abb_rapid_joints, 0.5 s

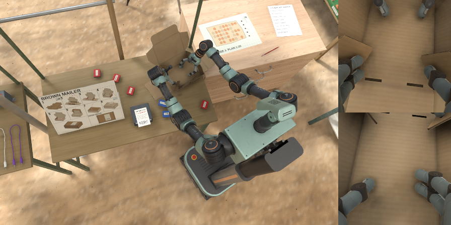R joints 50 -7 47 29 -95 -1, 642 -37 22, -2 55 -83, 98 15 8, 60, tips 0 -39 145, 12 38 146, -12 39 146. L joints 47 -2 58 31 -100 15, 643 93 44, 3 -53 -85, -99 -11 3, 92, tips 0 54 147, 12 -55 148, -12 -55 148. Torso joints 695. Base. Camera 40 595 1601, 24 -22 -95, -54 -84 6
T_ROB_R: MoveAbsJ [50.1,-7.3,47.4,29.1,-94.9,-1.5], vmax, fine, tool0;
T_ROB_R: g_MoveTo 60.4;
T_ROB_R: Set_thumb [0.0,-39.3,145.5];
T_ROB_R: Set_index [11.5,37.7,146.5];
T_ROB_R: Set_middle [-11.5,38.6,146.5];
T_ROB_L: MoveAbsJ [47.2,-2.4,57.8,30.8,-100.2,15.1], vmax, fine, tool0;
T_ROB_L: g_MoveTo 91.8;
T_ROB_L: Set_thumb [0.0,53.8,146.8];
T_ROB_L: Set_index [11.5,-54.9,147.8];
T_ROB_L: Set_middle [-11.5,-55.3,148.0];
Set_torso [694.5];
Set_base [0.0,0.0,0.0];

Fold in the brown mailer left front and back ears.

T_ROB_R: MoveAbsJ [49.1,-7.3,46.4,28.5,-92.1,-2.8], vmax, fine, tool0;
T_ROB_R: g_MoveTo 45.5;
T_ROB_R: Set_thumb [0.0,-27.7,145.3];
T_ROB_R: Set_index [11.5,38.1,146.5];
T_ROB_R: Set_middle [-11.5,34.0,146.5];
T_ROB_L: MoveAbsJ [47.9,-4.6,54.7,29.0,-97.7,15.1], vmax, fine, tool0;
T_ROB_L: g_MoveTo 104.6;
T_ROB_L: Set_thumb [0.0,60.8,145.9];
T_ROB_L: Set_index [11.5,-60.3,147.0];
T_ROB_L: Set_middle [-11.5,-60.7,147.1];
Set_torso [693.4];
Set_base [-0.1,0.0,0.0];
